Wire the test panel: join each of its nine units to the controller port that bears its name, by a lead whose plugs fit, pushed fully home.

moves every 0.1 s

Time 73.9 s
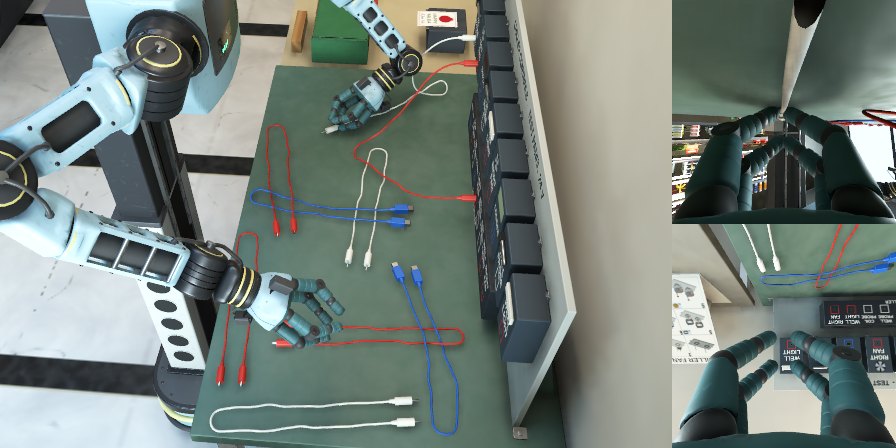C550 R495721388585553493509500600014t519485631i519515631m481515631r481485631e398635381 L500771563425553460547501412002t518506631i519488632m481494630r481506631e491684589

L499501500t500494497
hold
hold
hold
L499493500
L499485499
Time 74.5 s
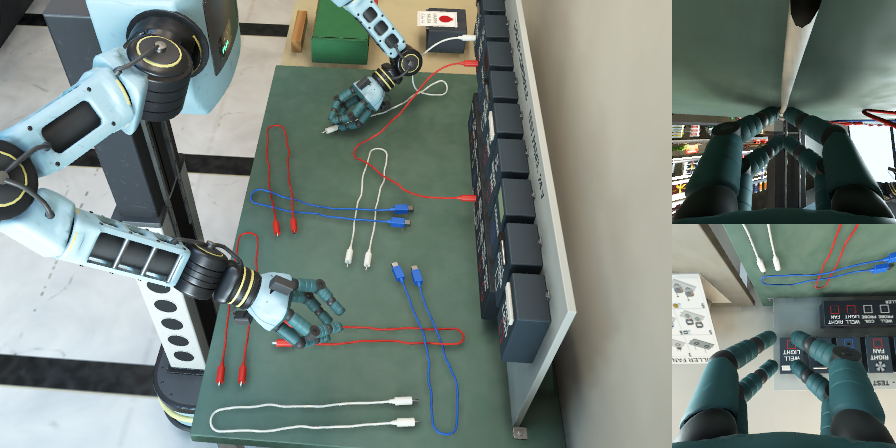C550 R496721388585553493509500600014t519485631i519515631m481515631r481485631e398636381 L500770563425553460547501412002t518507631i519488632m481494630r481506631e490683589

L500472498t500495498i500511496m500506497r500494497
L503462496499498500500t500496498i500508497m500503498r500497498
L513457487499492501500
L523458476499485501500r500496498
L529468469499477501500t500495498i500509496m500505498r500495498
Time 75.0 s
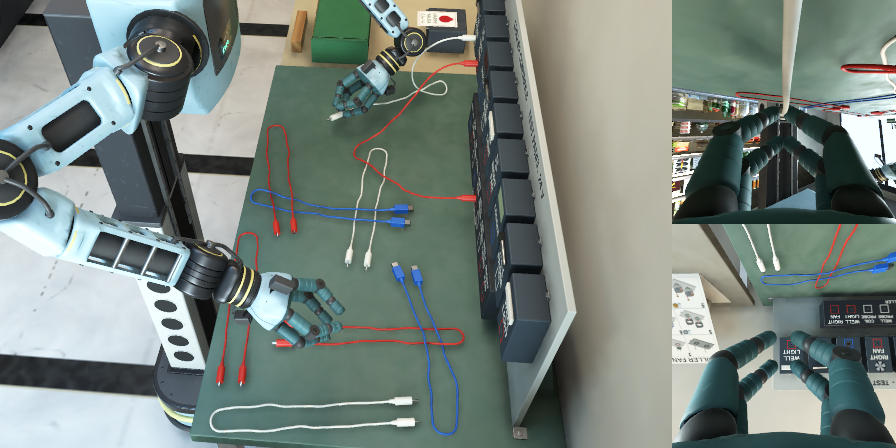C550 R495721388585553492509500600014t519485631i519515631m481515631r481485631e398635382 L504755558429553454554500416002t518507631i519488632m481493630r481506630e489674600

L530478467500471501500t500494498i500510496m500506498r500494498
L528487469500467500500i500511496m500507498
L526492472499466500500t500493497i500512495m500508497r500492497
L523495475499465500500
L521497478499465500500
